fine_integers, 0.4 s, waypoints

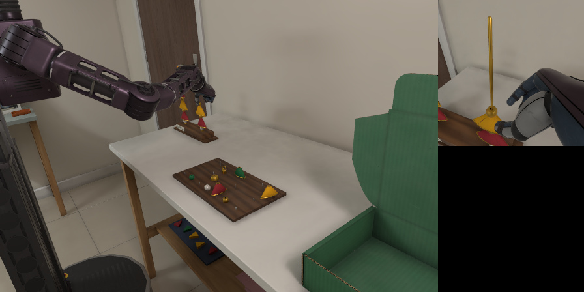R 618 -1 164, -3 57 -82, 99 10 3, 16, tips 13 19 105, 13 59 105, 5 37 61, -8 34 55, -18 33 50. Base. Camera 110 -1112 458, 42 83 -38, 87 -48 -9
61799,-51,16379,-17676,-19725,-5955,1636,1276,1938,10469,1258,5938,10543,526,3729,6127,-798,3438,5502,-1821,3271,4978,0,0,0

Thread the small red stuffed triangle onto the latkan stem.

56063,-15217,14801,-22331,-15516,-7278,1560,1275,1909,10428,1273,5984,10590,526,3629,6227,-797,3332,5573,-1810,3276,5024,3,24,1
